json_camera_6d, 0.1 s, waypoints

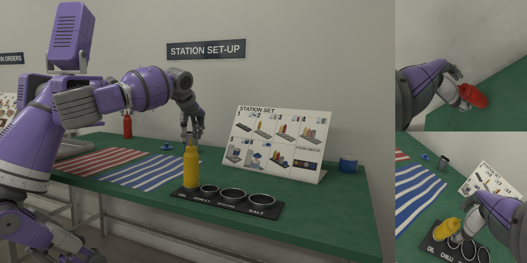R -23 20 956, 0 98 20, 47 -17 87, 69, tips 15 5 124, 24 88 125, 6 89 125, -10 40 66. L -458 -120 1809, 0 98 19, -46 17 -87, 70, tips 15 -5 125, 23 -88 125, 6 -90 125, -10 -40 65. Base. Camera 402, 0 -98 -19
{"right": {"position": [-0.023, 0.020, 0.956], "rotation": [-0.885, -0.093, 0.456, 0.466, -0.172, 0.868], "gripper": 0.069, "thumb": [0.015, 0.005, 0.124], "index": [0.024, 0.088, 0.125], "middle": [0.006, 0.089, 0.125], "ring": [-0.010, 0.040, 0.066]}, "left": {"position": [-0.458, -0.120, 1.809], "rotation": [0.889, 0.093, -0.449, -0.458, 0.171, -0.872], "gripper": 0.070, "thumb": [0.015, -0.005, 0.125], "index": [0.023, -0.088, 0.125], "middle": [0.006, -0.090, 0.125], "ring": [-0.010, -0.040, 0.065]}, "base": [0.000, 0.000, 0.000]}

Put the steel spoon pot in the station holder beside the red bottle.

{"right": {"position": [-0.024, -0.021, 0.962], "rotation": [-0.885, -0.092, 0.456, 0.466, -0.172, 0.868], "gripper": 0.072, "thumb": [0.015, 0.003, 0.124], "index": [0.024, 0.091, 0.125], "middle": [0.006, 0.091, 0.125], "ring": [-0.010, 0.040, 0.066]}, "left": {"position": [-0.458, -0.087, 1.815], "rotation": [0.880, 0.094, -0.465, -0.474, 0.170, -0.864], "gripper": 0.068, "thumb": [0.015, -0.006, 0.125], "index": [0.023, -0.086, 0.126], "middle": [0.006, -0.089, 0.125], "ring": [-0.010, -0.040, 0.066]}, "base": [0.000, 0.000, -0.001]}
